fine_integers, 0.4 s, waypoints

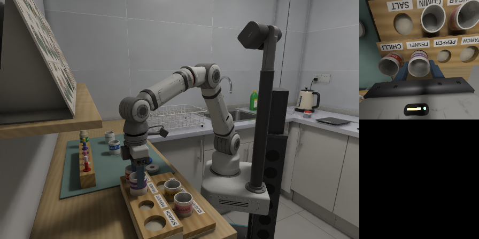R 337 502 93, 0 0 -100, -62 79 0, 53. Base. Camera 84 1053 435, 20 -95 -24, -98 -21 0
33694,50188,9328,-10253,29685,52,5313,0,0,0

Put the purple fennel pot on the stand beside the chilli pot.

33670,50190,8338,-10375,29618,-25,6413,115,0,0
